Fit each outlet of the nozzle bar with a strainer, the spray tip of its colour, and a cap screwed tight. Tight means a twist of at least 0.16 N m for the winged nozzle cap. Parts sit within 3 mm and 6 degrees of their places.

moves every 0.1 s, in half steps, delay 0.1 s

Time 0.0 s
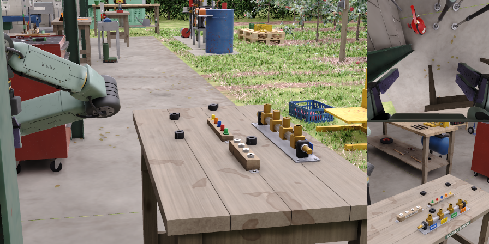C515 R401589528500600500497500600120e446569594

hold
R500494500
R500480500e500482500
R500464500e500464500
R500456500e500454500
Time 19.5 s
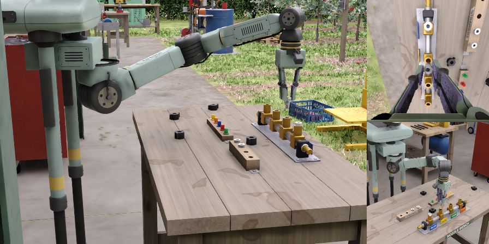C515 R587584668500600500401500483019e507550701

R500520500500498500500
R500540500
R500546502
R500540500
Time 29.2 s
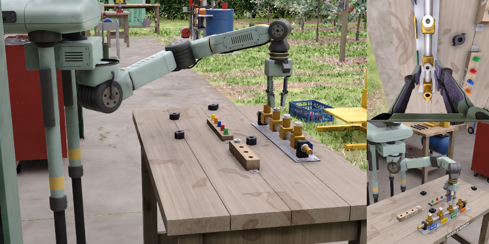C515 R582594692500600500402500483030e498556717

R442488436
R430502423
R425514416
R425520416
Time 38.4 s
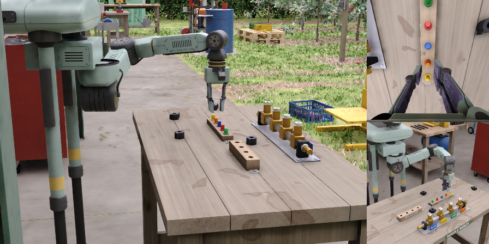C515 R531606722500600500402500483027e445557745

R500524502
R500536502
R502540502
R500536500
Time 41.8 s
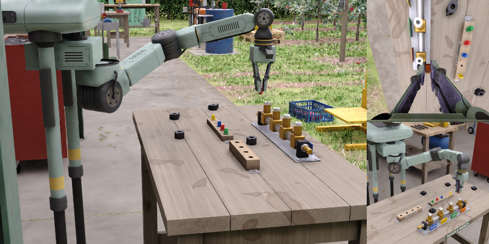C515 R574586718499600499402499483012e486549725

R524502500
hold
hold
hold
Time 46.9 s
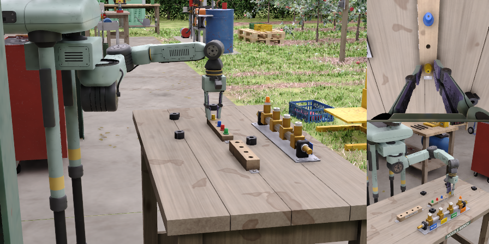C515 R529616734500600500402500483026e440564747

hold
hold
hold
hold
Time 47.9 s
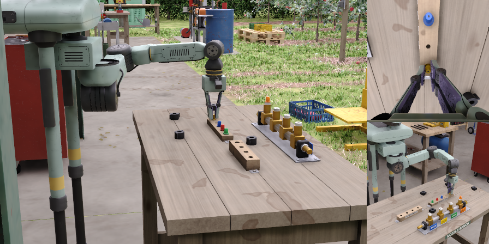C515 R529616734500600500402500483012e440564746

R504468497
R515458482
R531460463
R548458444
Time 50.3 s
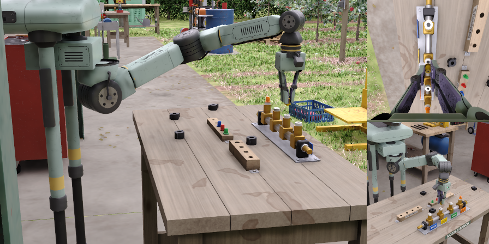C515 R587586668500600500402500482012e506547702

R500518500500502498500
R500534498
R500538498
R500530500
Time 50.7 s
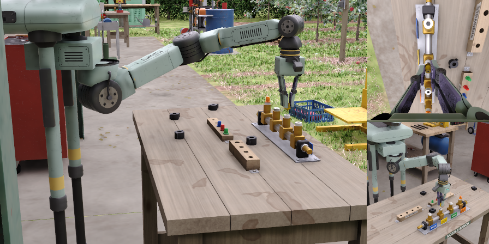C515 R587590668501600500401501483012e506549703

R500522500
R500518502
R500510500
hold
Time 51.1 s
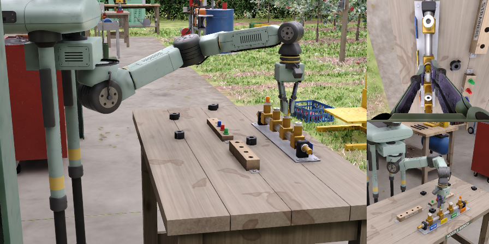C515 R587595668501600500401501483012e506551705

hold
hold
R500500500500500500512
hold
hold
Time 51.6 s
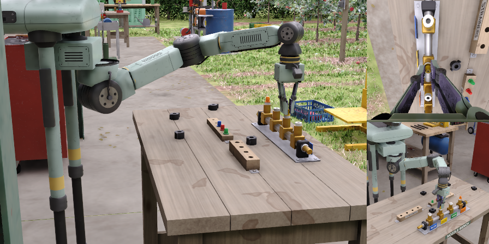C515 R587595668500600500401500483014e506551705

hold
hold
hold
R500490500500500500504
R500470500
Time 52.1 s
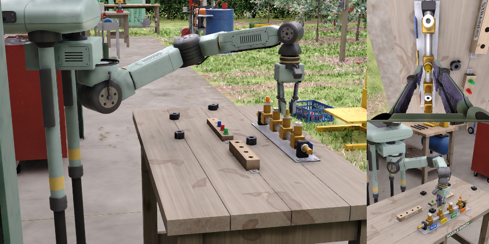C515 R587595668501600500401501483024e506551705

R490458503
R473458510
R446472520
R417492528
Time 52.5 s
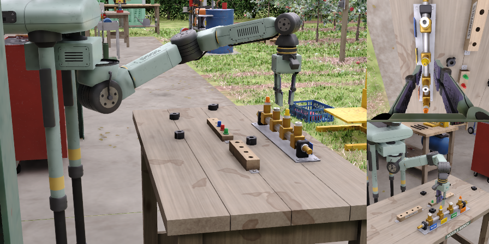C515 R583587669501600500401501483028e504548705

R400510535
R392522538498500502500
R394534538
R396542538
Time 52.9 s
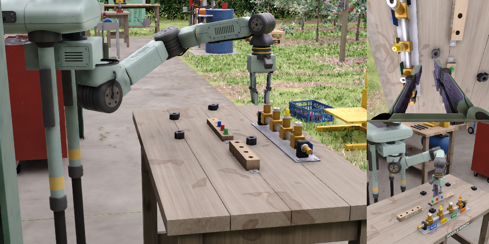C515 R562589676501600500401501483028e489546721

R400550535
R408556532
R423558528
R452552517
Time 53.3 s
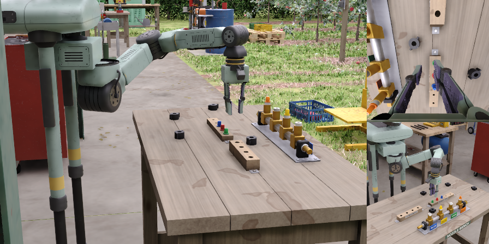C515 R542600683501600500401501483028e471550735

R477536507
hold
hold
R500500500
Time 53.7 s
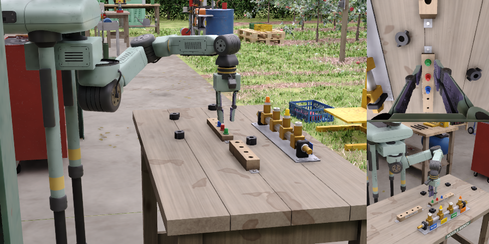C515 R538606685500600500401500483028e465554739

hold
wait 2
R502522500
R502542500
R500550500
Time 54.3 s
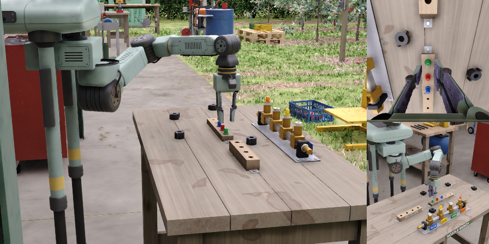C515 R538607685500600500401500483028e465555739

R500540500
R500524500
R500508500
hold
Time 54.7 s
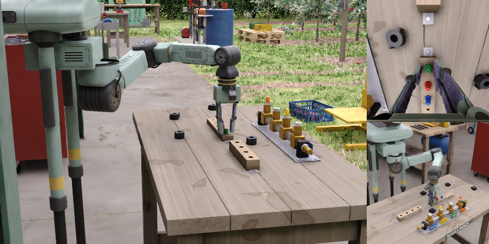C515 R538616685500600500401500483028e466559740

R500498500500500500481
hold
R500500500
hold
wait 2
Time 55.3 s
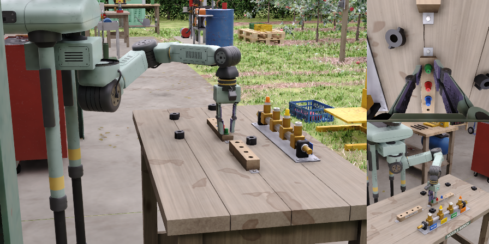C515 R538616685500600500401500483028e466559740

hold
hold
hold
hold
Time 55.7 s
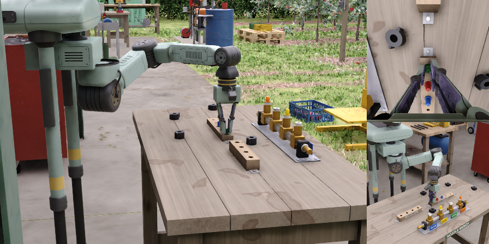C515 R538616685500600500401500483012e466559740

R500500500500500500496
hold
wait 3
R500480500
R506456501
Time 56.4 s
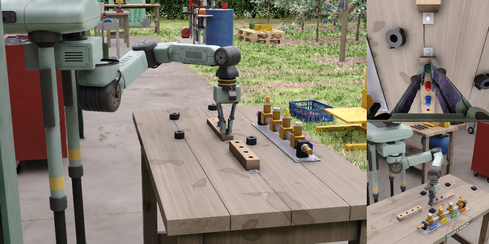C515 R538616685500600500401500483012e466559740

R529438506
R556428508
R579428513
R591436515
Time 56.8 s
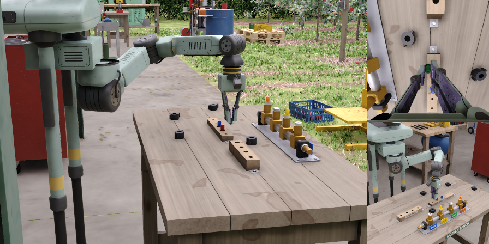C515 R544604686500600499401500483012e470554737

R600444518
R606448517
R606454517
R598464518
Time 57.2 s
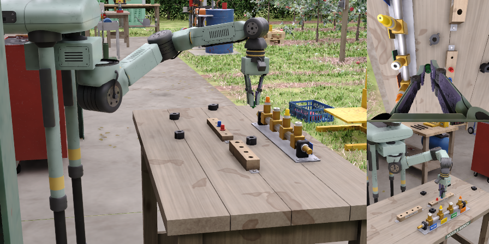C515 R564591690499600499401499483012e484549726

R581478514
R558492510
R531498505
hold
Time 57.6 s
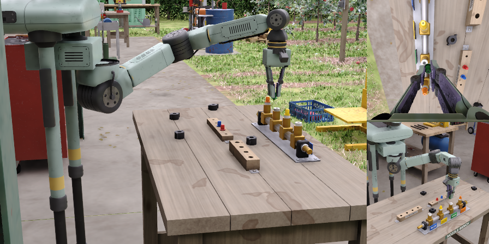C515 R581586692499600499401499483012e497548715

R500502502
hold
hold
hold
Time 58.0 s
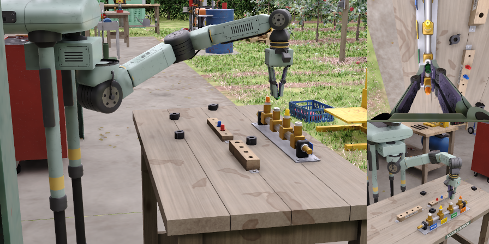C515 R582586693500600500401500483012e498548714

R502518502
R502534502
R500540500
R500532498
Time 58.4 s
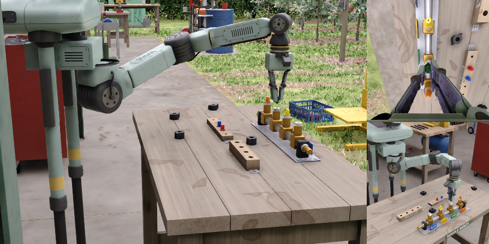C515 R583590693500600500401500483012e498550715

R500522500
R500516500
R500510500
hold
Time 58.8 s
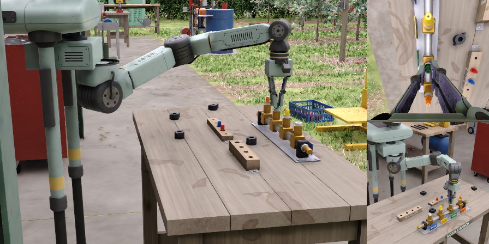C515 R582595693500600500401500483012e497553716

hold
R500502500500500500512
hold
hold
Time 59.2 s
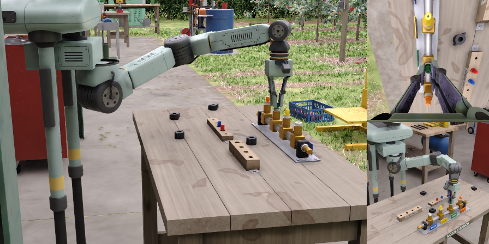C515 R582595693500600500401500483014e497553717

hold
hold
hold
R500488500500500500504
R500468500
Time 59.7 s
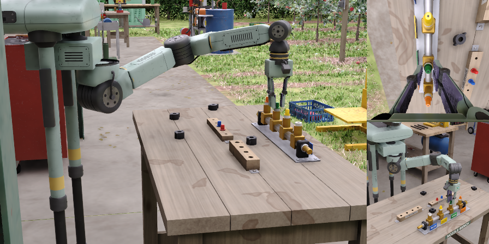C515 R582595693500600500401500483024e497553717

R490456503
R473458508
R446472520
R420492530
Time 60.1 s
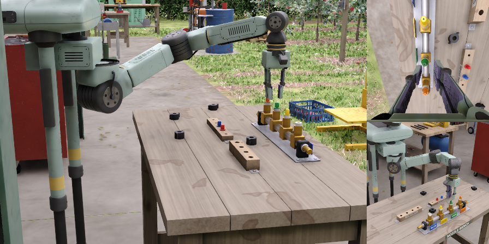C515 R579587694500600500401500483028e495549717

R402510535
R394522538
R394532538
R394540536
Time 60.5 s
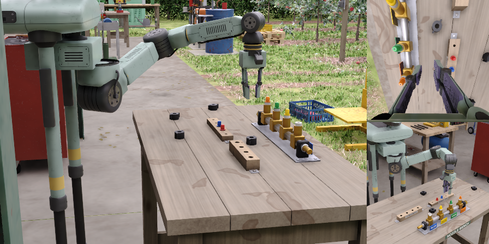C515 R558589701501600500401501483028e478548730

R402548533e404516547
R408556532e407522540
R427558527
R452552517
